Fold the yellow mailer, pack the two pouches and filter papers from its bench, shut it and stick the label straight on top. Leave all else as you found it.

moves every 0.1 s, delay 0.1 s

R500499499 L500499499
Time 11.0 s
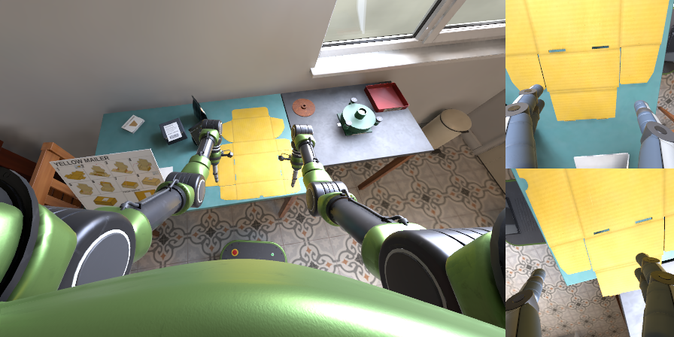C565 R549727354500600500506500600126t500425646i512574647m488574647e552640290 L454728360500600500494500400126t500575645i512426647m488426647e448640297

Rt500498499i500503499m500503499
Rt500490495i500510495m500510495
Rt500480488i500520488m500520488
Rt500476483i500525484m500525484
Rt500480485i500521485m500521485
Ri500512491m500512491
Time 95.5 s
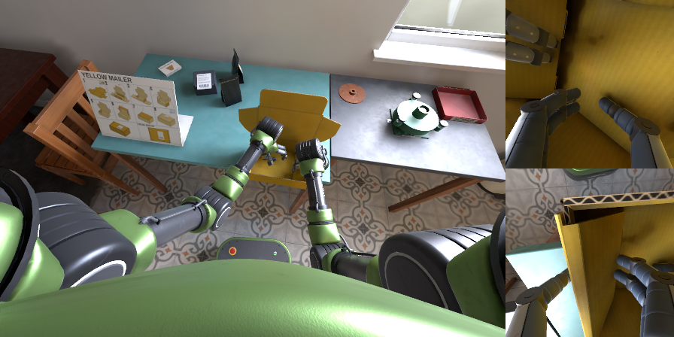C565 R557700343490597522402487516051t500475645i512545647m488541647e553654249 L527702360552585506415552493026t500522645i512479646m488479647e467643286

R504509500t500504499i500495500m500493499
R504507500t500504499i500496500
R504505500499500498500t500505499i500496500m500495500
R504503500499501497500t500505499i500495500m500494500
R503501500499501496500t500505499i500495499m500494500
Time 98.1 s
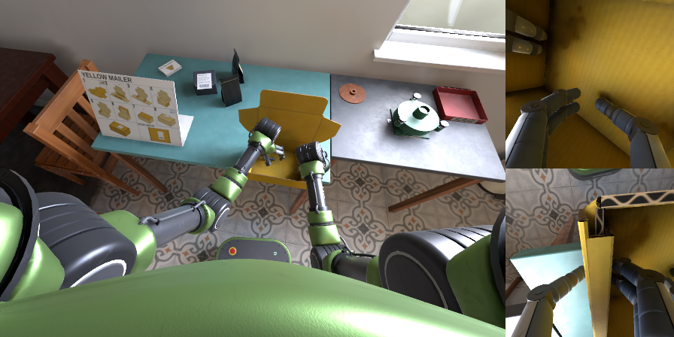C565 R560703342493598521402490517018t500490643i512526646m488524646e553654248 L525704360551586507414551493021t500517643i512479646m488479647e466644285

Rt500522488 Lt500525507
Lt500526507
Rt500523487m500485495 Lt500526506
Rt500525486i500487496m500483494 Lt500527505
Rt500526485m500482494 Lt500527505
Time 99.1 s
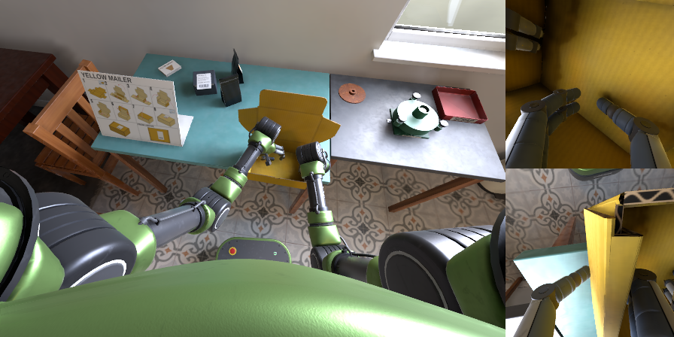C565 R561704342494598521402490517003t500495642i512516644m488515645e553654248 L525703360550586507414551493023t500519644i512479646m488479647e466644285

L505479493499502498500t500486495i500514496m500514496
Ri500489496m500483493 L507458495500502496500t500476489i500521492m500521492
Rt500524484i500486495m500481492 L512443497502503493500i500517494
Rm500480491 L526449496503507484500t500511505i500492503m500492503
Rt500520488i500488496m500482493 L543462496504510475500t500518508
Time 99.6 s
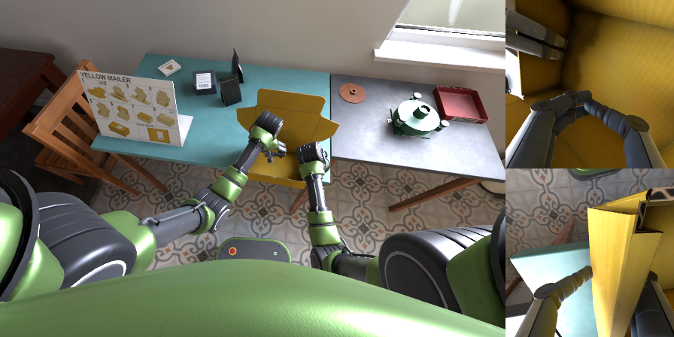C565 R560703341493598521402489517003t500498642i512518645m488517645e553654247 L531687357560580505420560498000t500506640i512491643m488491643e466644283

Rt500515491i500493497m500487495 L556475496506511466500i500488505
Ri500493498 L565482497507510461500
L569485496507506459500i500498501m500498501
Rt500517491i500491498m500485495 L564487496506503462500
L543491496504501473500
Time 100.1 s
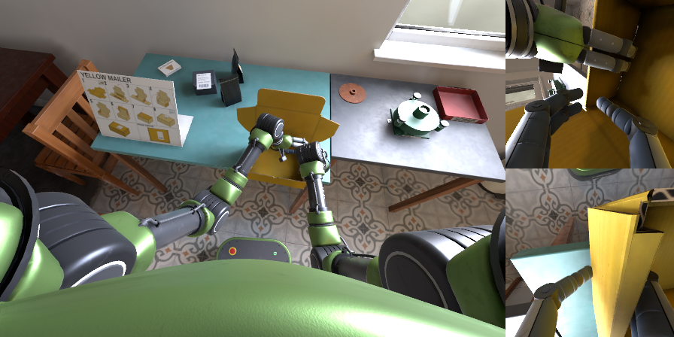C565 R560703341493598521402490517004t500498642i512519645m488518645e553654246 L558679356591540502460591512020t500519645i512482647m488482647e465645281

Rt500517490i500490497 L521495498
Rt500519489i500488496m500483494
Rt500516490i500489496m500485494
L500500499
Lt500499500i500502500m500502500
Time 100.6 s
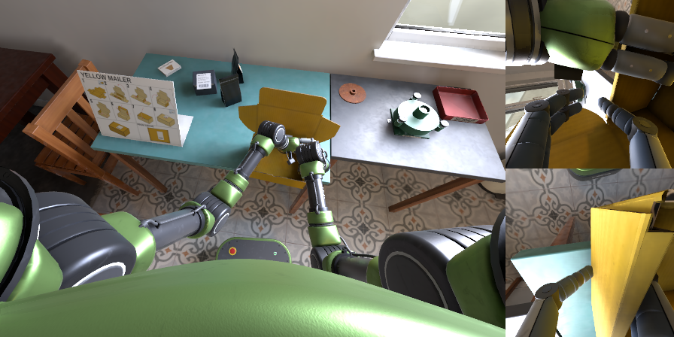C565 R560703341493598521402489517004t500498642i512520645m488518646e553654247 L561678356594533502467594513020t500519645i512482647m488482647e465645281

L499501499t500496500i500505500m500505500
L498502500500502499500
L497503500500503499500t500496500i500505500m500505500
L497504501501504499500t500496500i500504500m500505500
L497505501501504500500t500496500i500503500
L497508501t500495498i500505498m500504498
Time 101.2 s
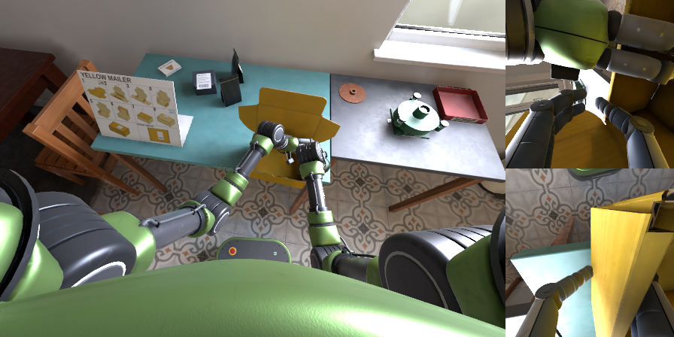C565 R560703341493598521402489517004t500498642i512520645m488518646e553654247 L561680356595532499469594514008t500514645i512488647m488488647e465645282

L498511500500502500500t500487494i500511495m500511495
L498514499t500483491i500515493m500515493
L499516499t500488494i500511495m500511495
Rt500517490m500484494 L499517499t500494498i500506498m500506498
Rt500519488i500486496m500482493 L499515498t500511506i500494503m500494503
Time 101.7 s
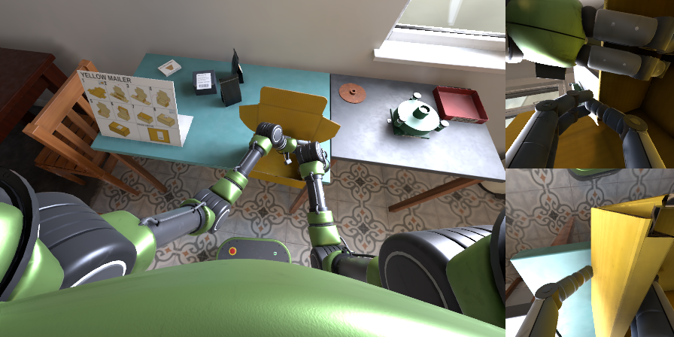C565 R560703341493598521402490517004t500498642i512520645m488518646e553654247 L560684357595532497469594515000t500500639i512496643m488496643e466644283

Rt500522485i500484494m500479491 L499512498t500517509m500494503
Rt500524483i500482493m500478490 Lt500522510i500495502m500495502
Lt500526511
Ri500482493m500477490 Lt500530512i500498501m500498501
Lt500533513i500499501m500499501
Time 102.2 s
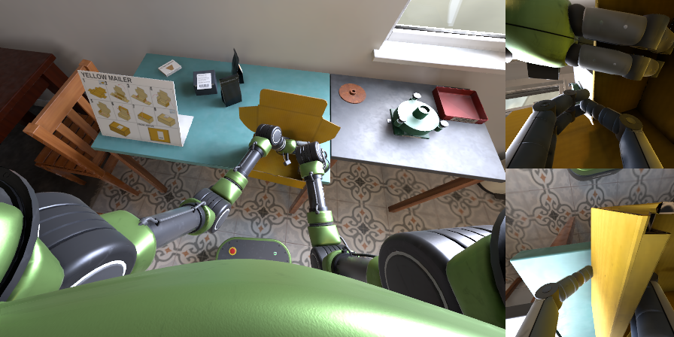C565 R560704342493598521402490517003t500498642i512519645m488518646e553654247 L560685357595531497470594516000t500496638i512491646m488491646e466644284

Rt500521487i500484495m500480492 Lt500536513
Rt500516491i500489497m500484494 Lt500539512
Rt500511495i500494499m500489497 Lt500542511
Rt500508497i500497499m500492497 Lt500544511
R500498500t500506498i500498499m500494498 Lt500546510
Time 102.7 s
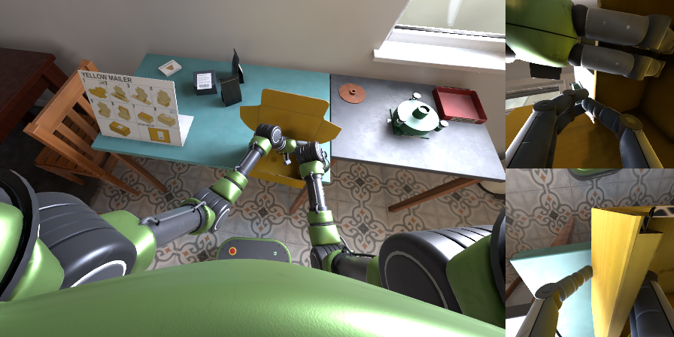C565 R560704342493598521402490517004t500498643i512520646m488518646e553654248 L561685357595531497470594516000t500499641i512490647m488490647e466644284

Rt500504498i500499499m500495498
R500499500t500503498i500500499 Lt500543509
Rt500503499m500496499
Rt500503499m500497499
Rt500503499i500501501
